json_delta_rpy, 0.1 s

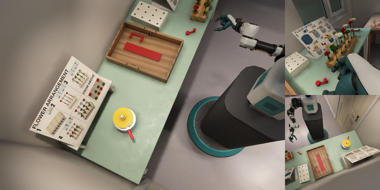R 418 -329 209, 68 38 -62, 49 -87 0, 31, tips 15 15 125, 15 79 125, 7 44 74, -10 40 66, -22 39 60. Base. Camera 229 543 1436, 25 -18 -95, -81 -57 -10

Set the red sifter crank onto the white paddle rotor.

{"arm": {"position": {"x": 12.0, "y": -4.1, "z": -15.7}, "rotation": {"roll": 0.5, "pitch": -0.2, "yaw": 1.2}}}
